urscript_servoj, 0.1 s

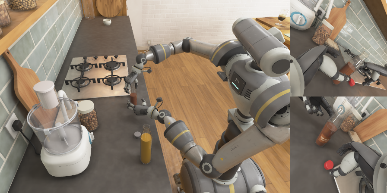R joints 60 75 -66 90 99 -46 -31, 550 -395 62, 0 0 -100, 80 60 0, 55, tips 13 6 104, 20 73 105, 5 73 105, -9 34 55, -18 33 51. L joints 39 4 -65 89 -24 -29 140, 539 -240 95, 18 -97 -15, -98 -18 0, 68, tips 13 1 104, 20 -80 105, 5 -81 105, -8 -34 56, -18 -33 50. Torso joints 286. Camera 605 566 772, -11 -77 -62, -99 14 1
servoj([1.0530, 1.3030, -1.1524, 1.5733, 1.7328, -0.8051, -0.5410]) # right
rq_move(81) # right
set_thumb([0.013, 0.006, 0.104]) # right
set_index([0.020, 0.073, 0.105]) # right
set_middle([0.005, 0.073, 0.105]) # right
set_ring([-0.009, 0.034, 0.055]) # right
set_little([-0.018, 0.033, 0.051]) # right
servoj([0.6830, 0.0667, -1.1329, 1.5560, -0.4172, -0.5136, 2.4440]) # left
rq_move(40) # left
set_thumb([0.013, 0.001, 0.104]) # left
set_index([0.020, -0.080, 0.105]) # left
set_middle([0.005, -0.081, 0.105]) # left
set_ring([-0.008, -0.034, 0.056]) # left
set_little([-0.018, -0.033, 0.050]) # left
set_torso([0.286])

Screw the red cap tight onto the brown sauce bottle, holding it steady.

servoj([1.0302, 1.2844, -1.1596, 1.5438, 1.7405, -0.7836, -0.5664]) # right
rq_move(107) # right
set_thumb([0.013, 0.010, 0.104]) # right
set_index([0.020, 0.069, 0.105]) # right
set_middle([0.005, 0.068, 0.105]) # right
set_little([-0.018, 0.033, 0.050]) # right
servoj([0.6917, 0.0060, -1.1338, 1.4746, -0.4561, -0.4943, 2.4666]) # left
rq_move(68) # left
set_thumb([0.013, -0.005, 0.104]) # left
set_index([0.020, -0.075, 0.105]) # left
set_middle([0.005, -0.076, 0.105]) # left
set_little([-0.018, -0.032, 0.050]) # left
